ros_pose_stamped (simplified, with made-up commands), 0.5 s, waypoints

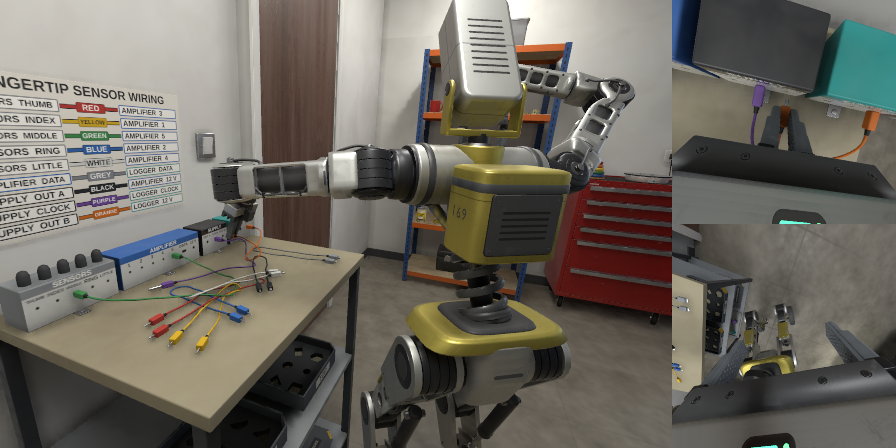R 290 -180 352, 0 0 -100, 0 -100 0, 110. L 490 541 52, 22 34 -92, 84 -55 0, 12. Base. Camera -596 425 388, 94 -20 -27, -20 -98 4
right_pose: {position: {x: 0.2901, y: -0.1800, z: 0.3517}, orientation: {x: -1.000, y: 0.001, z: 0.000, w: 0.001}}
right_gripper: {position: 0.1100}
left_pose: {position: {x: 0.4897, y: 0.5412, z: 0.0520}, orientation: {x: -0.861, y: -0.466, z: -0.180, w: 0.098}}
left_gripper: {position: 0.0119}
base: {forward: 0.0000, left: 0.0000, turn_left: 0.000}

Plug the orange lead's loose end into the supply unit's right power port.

right_pose: {position: {x: 0.2902, y: -0.1800, z: 0.3517}, orientation: {x: -1.000, y: 0.001, z: 0.000, w: 0.001}}
left_pose: {position: {x: 0.4932, y: 0.5531, z: 0.0493}, orientation: {x: -0.855, y: -0.459, z: -0.213, w: 0.115}}
left_gripper: {position: 0.0000}
base: {forward: 0.0001, left: 0.0002, turn_left: 0.000}
